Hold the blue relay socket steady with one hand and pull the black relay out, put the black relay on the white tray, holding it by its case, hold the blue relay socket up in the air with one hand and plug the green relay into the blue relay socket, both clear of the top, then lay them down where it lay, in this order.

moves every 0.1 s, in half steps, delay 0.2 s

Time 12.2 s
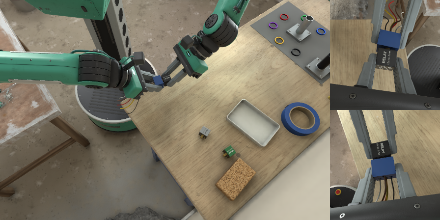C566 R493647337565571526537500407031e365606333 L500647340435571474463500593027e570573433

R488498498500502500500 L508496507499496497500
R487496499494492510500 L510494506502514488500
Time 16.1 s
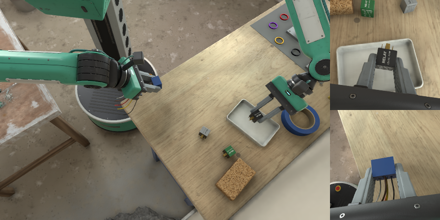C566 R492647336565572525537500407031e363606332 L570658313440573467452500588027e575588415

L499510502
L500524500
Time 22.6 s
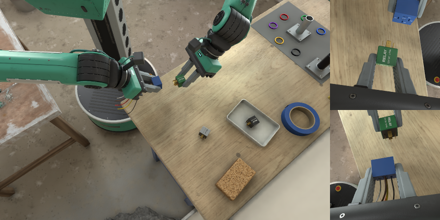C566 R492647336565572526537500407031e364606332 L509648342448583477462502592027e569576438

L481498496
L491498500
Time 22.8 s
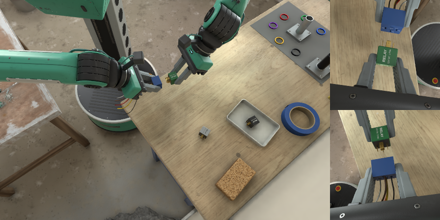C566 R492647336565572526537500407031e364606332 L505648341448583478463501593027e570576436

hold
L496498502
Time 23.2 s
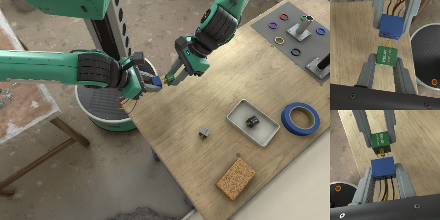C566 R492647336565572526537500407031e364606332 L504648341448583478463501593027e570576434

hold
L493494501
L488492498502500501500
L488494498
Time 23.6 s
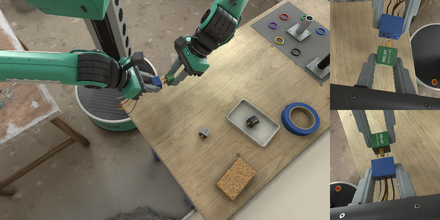C566 R492647336565572526537500407031e364606332 L504648341448583478463501593027e570576434

L489498499
hold
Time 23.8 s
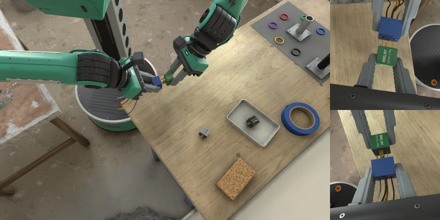C566 R492647336565572526537500407031e364606332 L503648340448582479463500593027e571576433

L496496502
L497496501
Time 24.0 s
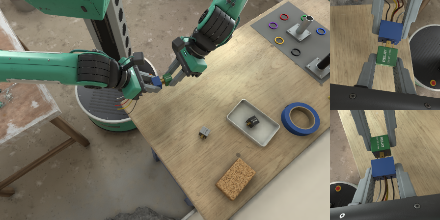C566 R492647336565572526537500407031e364606332 L502648340447582479463500593027e571577432

L498498499
hold
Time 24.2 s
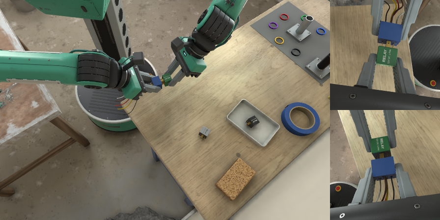C566 R492647336565572526537500407031e364606332 L501648340447582479463500593027e571577432

L497500501
R500498504 L495498502
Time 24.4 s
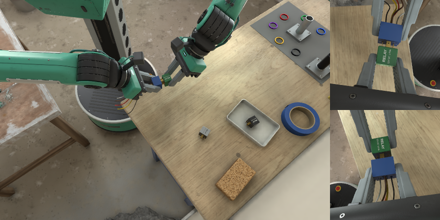C566 R492647336565572526537500407031e364606332 L501648340447582479463500593027e571577431

R502496505 L493496501
R504496505501500498500 L491496500499500502500
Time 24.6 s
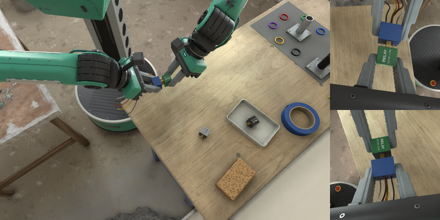C566 R492647336564572525537500407031e364606332 L501648340447582479463500593027e571577431

R508498507 L489498499
hold
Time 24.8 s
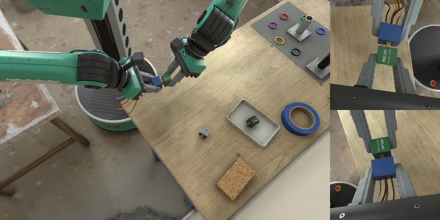C566 R492647336564572525537500407031e364606332 L501648340448583479463500593027e571577431

hold
hold
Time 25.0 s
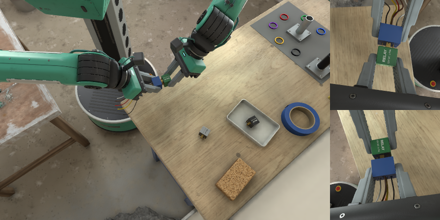C566 R492647335565572526537500407031e364606332 L501648339447582479463500593027e571577431

R507498508502502492500 L487498502497494505500
R508498509503504490500 L486498501495490509500
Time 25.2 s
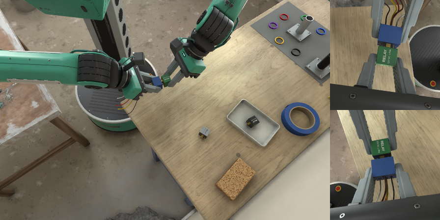C566 R492647336564572526537500407031e364606332 L501648339447582479463499593027e571577431

R508498509500498500500 L487498499499504502500
R508498509498492508500 L489496496501518494500
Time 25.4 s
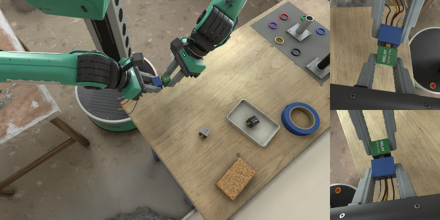C566 R492647336567570525536500407031e363607332 L501648339447582477460500592027e571577431

R509500508500498500500 L488498498500504500500
R508500509504506489500 L486500501497486510500
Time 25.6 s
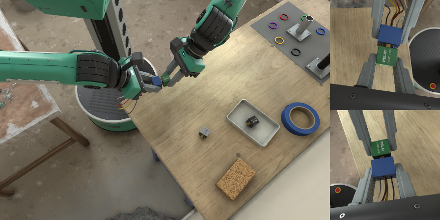C566 R492647336565572526537500407031e363607332 L500647339447582479463500593027e571577431

R507496511502500497500 L485498503498498503500
R507496511497492505500 L487494499500516496500
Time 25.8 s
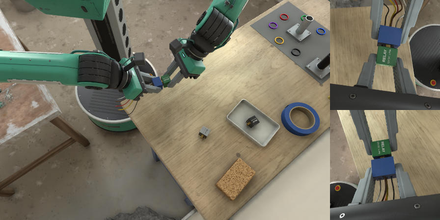C566 R492647335565571526537500407031e364606333 L501648339447582479462499592027e571577430

R511498509500498500500 L489498499499504502500
R511502509505508491500 L487502499497486510500
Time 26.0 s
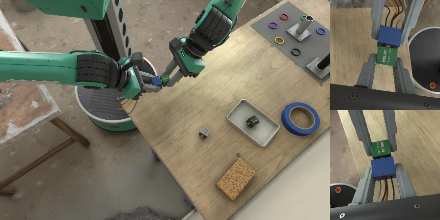C566 R492647336565572526537500407031e363607332 L500647339448583479463500593027e571577431

R507498511502502497500 L486498501498498503500
R506496510498492503500 L487494499500516496500e509522473
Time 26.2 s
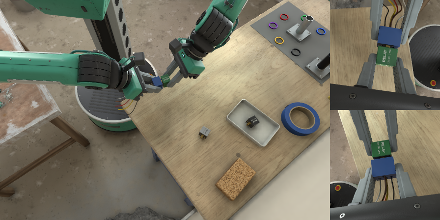C566 R492647335565572526537500407031e364606333 L500648339447582479462499593027e571577430

R509498508501498498500 L488498498499504502500
R511502509503508490500 L487502499497486510500
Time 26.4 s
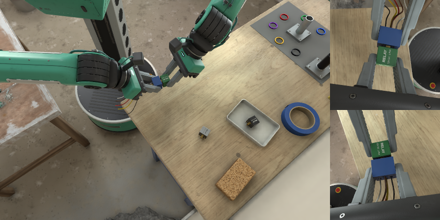C566 R492647336565572526537500407031e363607332 L500647339447583479463500593027e571577430

R507498511502502497500 L486498501498498503500
R507496511497492505500 L487494499500514496500
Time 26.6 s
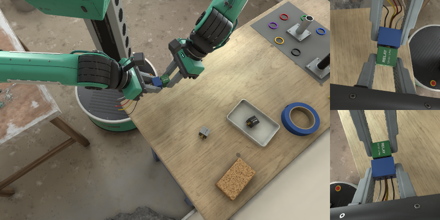C566 R492647335565571526537500407031e364607333 L500648339447582479462499593027e572578429

R509498508500498500500 L488498498499504502500
R511502509505506491500 L486502501497488510500
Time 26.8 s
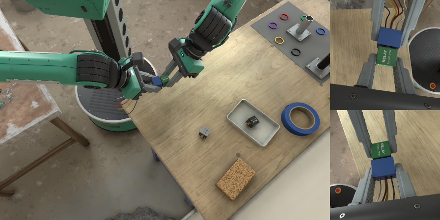C566 R492647336565572526537500407031e363607332 L499647339447582479463500593027e571578430

R507498511502500497500 L486498501498498503500
R507496511497492505500 L487494499501514494500
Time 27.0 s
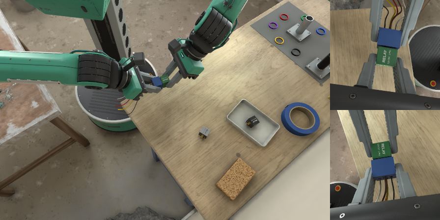C566 R492647335565571526536500407031e364606333 L500648339447582479462499593027e572578429

R509498508500498500500 L489498499500504500500
R509502508503506490500 L488502500495488509500
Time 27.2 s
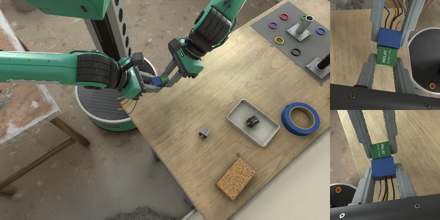C566 R492647336565572526537500407031e363607332 L499647339447582480463499593027e571577430

R507498511500502496500 L487498502497498505500
R507496511498494503500 L488494500500512496500
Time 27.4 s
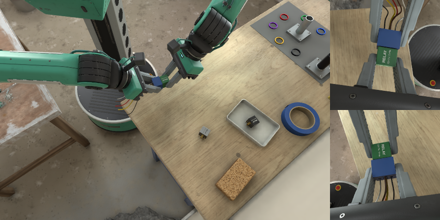C566 R492647335565572526537500407031e364606333 L499648339447582479462499593027e572578428

R509498508499496502500 L490498497501508498500
R508502507502500497500 L491502500498498503500
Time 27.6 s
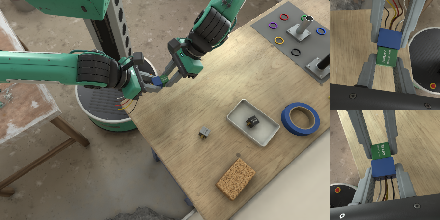C566 R492647336565572525537500407031e363607332 L499647339447582479463500593027e571577430

R502498508
R499496506501502498500 L493496505499498502500
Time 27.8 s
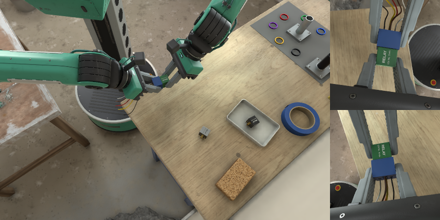C566 R492647335564572526537500407031e364606333 L499648338448583480464500593027e572578428

R496498502500502500500 L496496502
R493500501499502502500 L501498503500498500500
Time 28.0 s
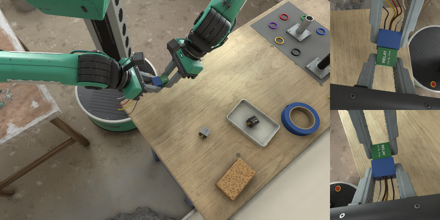C566 R492647336565572526537500407031e364607332 L499648339447582479463500593027e572577429

hold
R494498499
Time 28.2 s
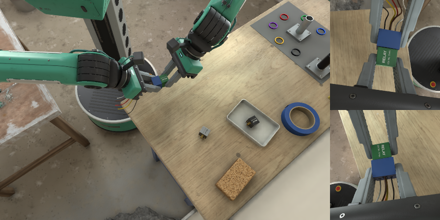C566 R492647336565572526537500407031e364607332 L499647339447582479463500593027e572577429

R496498500500500500500
R497498501 L502498501
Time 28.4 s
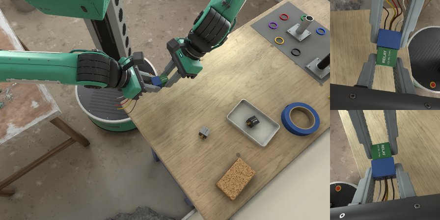C566 R492647336565572526537500407031e363606332 L499648339447582479463500593027e572577429

R499498502
hold
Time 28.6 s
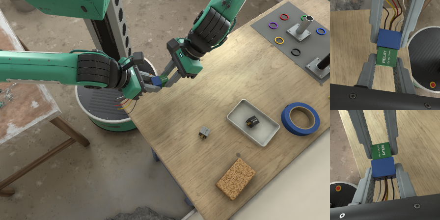C566 R492647336565572526537500407031e364607332 L499648339447582479463499593027e572577429

hold
hold
R496498502500500500529
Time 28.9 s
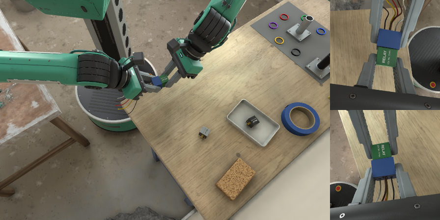C566 R492647336565572526537500407031e364607332 L499648339447582479463499593027e572577429

Re503490499 L499498502
hold
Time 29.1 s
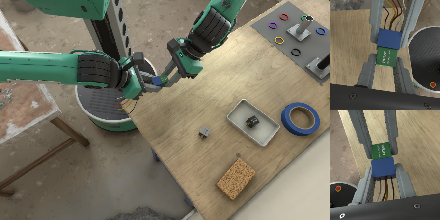C566 R492647336565572526537500407034e364607332 L499648339447582479463500593027e572577429

hold
hold
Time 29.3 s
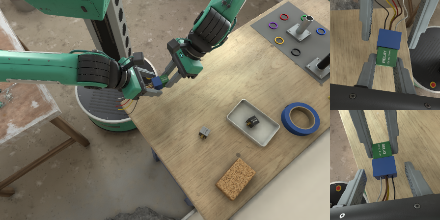C566 R492647336565572526537500407060e364606332 L499648339447582479462500593027e572577429

hold
R491488500
R480468495
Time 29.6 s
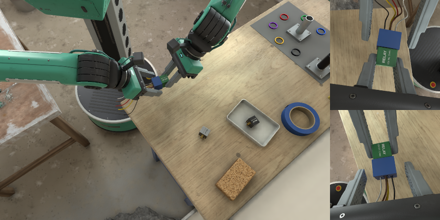C566 R492647336565572526537500407060e364605332 L499648339447582479462500593027e572577429

R465446489 L511498504
R454430483 L535500511501496498500
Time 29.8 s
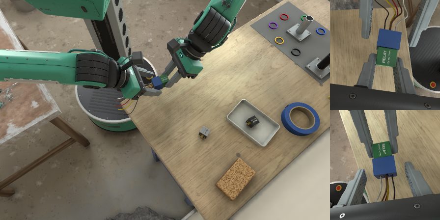C566 R491645335564572526537500407060e363605332 L499648339447582479462500593027e572577429

R455430486 L555502508503486495500
R465448492 L564506497506476490500
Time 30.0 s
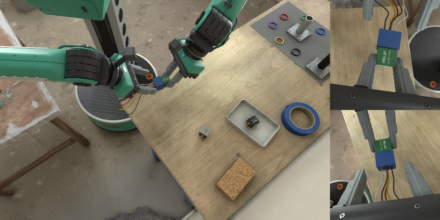C566 R487639334565572526537500407060e360602332 L501648339448583479462500593027e571577430

R480468495 L567510487510470487500e495486504
R492486498500500500500 L567510483510468487500
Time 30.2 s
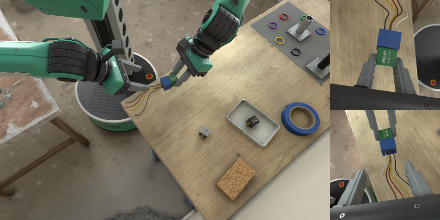C566 R482632332565572526537500407060e355598331 L508648340451584477456499590027e570575434

L569510484510466487500
L567508487510466487500
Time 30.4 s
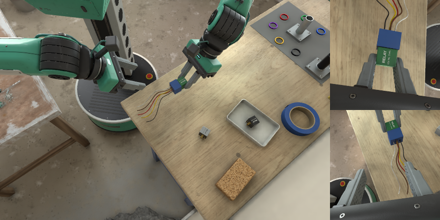C566 R480629331565572526537500407060e353597331 L515650338458587475446498584027e569573435

R496498502 L564510488507468488500
L561512489506470490500
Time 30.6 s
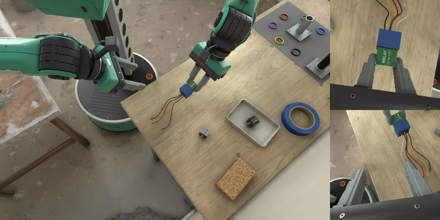C566 R481629331565572526537500407060e353596331 L523651336466590474435498576027e569571435

L551520492501476494500
L531530499495488502500
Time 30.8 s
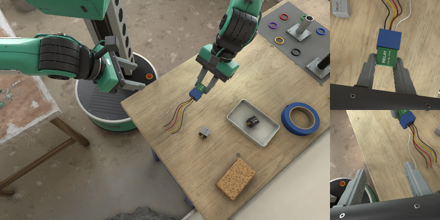C566 R480629331565572526537500407060e353596331 L532653334474593472425499566027e568567434

L513536505489496507500
L505538507485498510500
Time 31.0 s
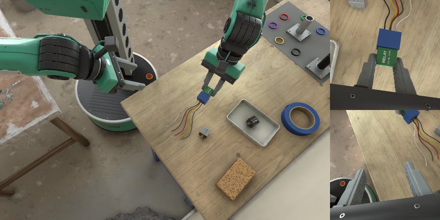C566 R480629331565572526537500407060e353596331 L535656334476593471422499562027e568567433

L502538508485500510500
L502532508488500509500
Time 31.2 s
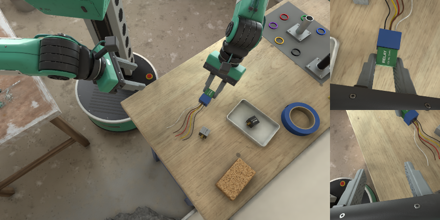C566 R480629331565572526537500407060e353597331 L536660334473590466421500562027e568568434

L502526505490500506500
L500520504493500505500
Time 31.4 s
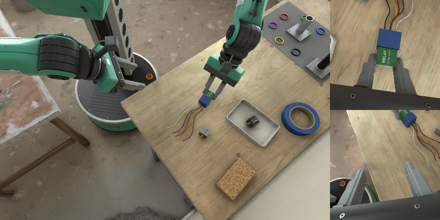C566 R480629331565572526537500407060e353597331 L537665335469587461421500562027e568570436

L500512504495500504521
L500504504
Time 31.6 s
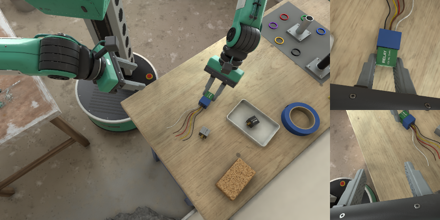C566 R480629331565572526537500407060e353597331 L537667335468585459421500561027e568571437

hold
hold
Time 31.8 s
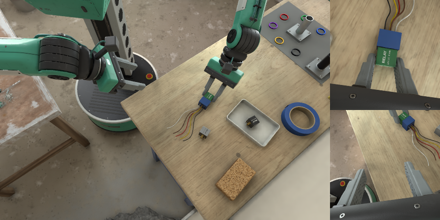C566 R480629331565572526537500407060e353597331 L537669335467584457421500561041e569572437

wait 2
L500482504500500500512e499506513
L502462508
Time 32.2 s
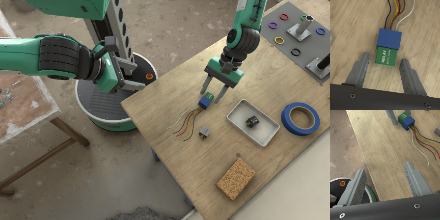C566 R480629331565572526537500407060e353597331 L537669336467584457421500561048e569572437

L507442513
R498498503 L507428516
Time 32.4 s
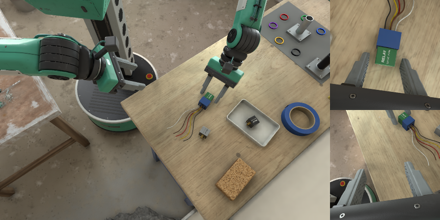C566 R480629331565572526537500407060e353596331 L537667336467584458421500561058e568572438

L509424517
L510430515
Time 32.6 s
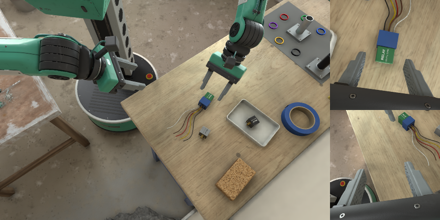C566 R480629331565572526537500407060e353596331 L538662337467584457421500561060e567571442

L507446513
L502464508
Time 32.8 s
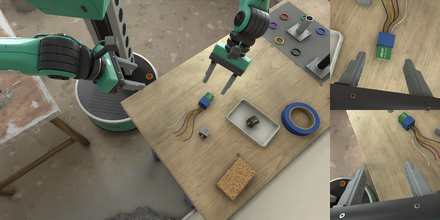C566 R480629331565572526537500407060e353596331 L539653338467584457421500561060e564569447

L500482504
hold
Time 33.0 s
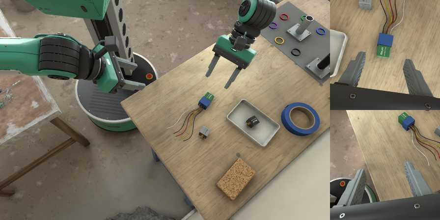C566 R480629331565572526537500407060e353597331 L540646340467584457421500561060e562568452

hold
hold
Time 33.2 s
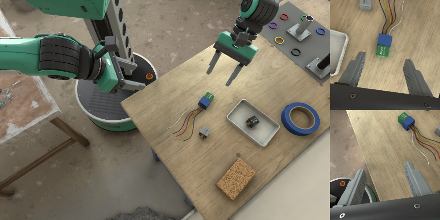C566 R480629331565572526537500407060e353597331 L541645340467584457421500561060e562568452

hold
hold
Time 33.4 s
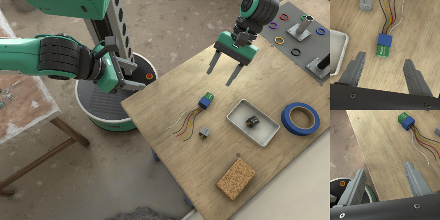C566 R480629331565572526537500407060e353597331 L541645340467584457421500561060e562568452

hold
hold
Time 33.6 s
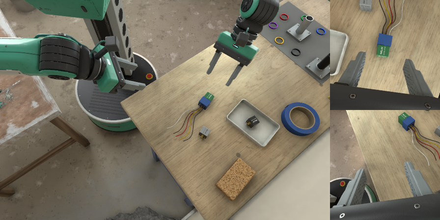C566 R480629331565572526537500407060e353597331 L541645340467584457421500561060e562568452

hold
hold
